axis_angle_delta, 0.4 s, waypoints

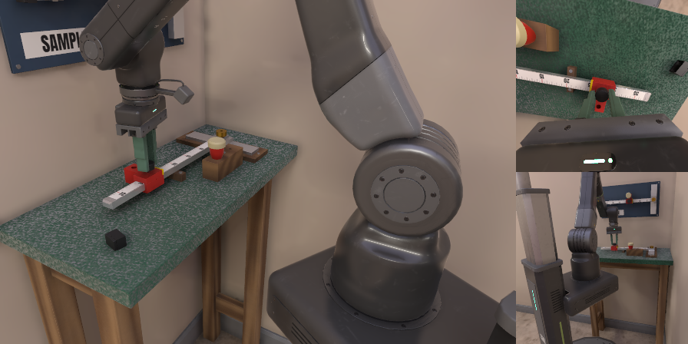R 489 195 917, 0 -1 -100, -71 71 -1, 24. Base. Camera -177 396 1241, 73 -51 -45, -55 -83 5

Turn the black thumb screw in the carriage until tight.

position: 0.0 0.0 0.0; rotation: -0.02 0.04 1.00 2.2; gripper: 3.9
base: 0.0 0.0 0.0
